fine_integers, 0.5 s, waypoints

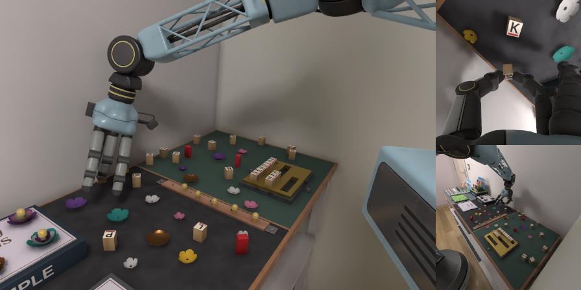R 502 697 61, -19 25 -95, -89 -46 5, 14, tips 0 -20 175, 30 105 172, 0 17 178, -30 105 171. Base. Camera -102 374 394, 93 6 -37, 9 -99 6
50189,69679,6115,-25479,15607,4467,1389,0,-1976,17504,3034,10455,17168,0,1743,17760,-3034,10472,17135,0,0,0

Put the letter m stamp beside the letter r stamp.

53025,59817,10268,-19596,21903,3981,36,0,-211,16772,3034,9429,17582,0,-1045,16477,-3034,9780,17560,-10,1,-6
